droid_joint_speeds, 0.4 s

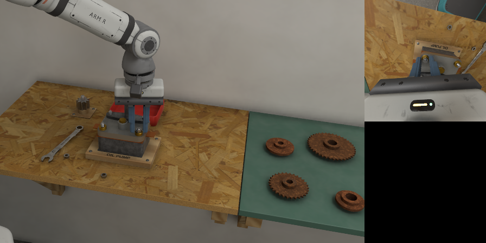R joints 33 16 108 0 56 122, 460 -259 101, 0 0 -100, -43 90 0, 20. Torso joints 358. Camera -359 -632 685, 81 26 -53, 34 -94 6

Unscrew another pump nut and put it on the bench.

[0.00, 0.00, 0.00, 0.00, 0.01, 0.59, 0.90, 0.000]
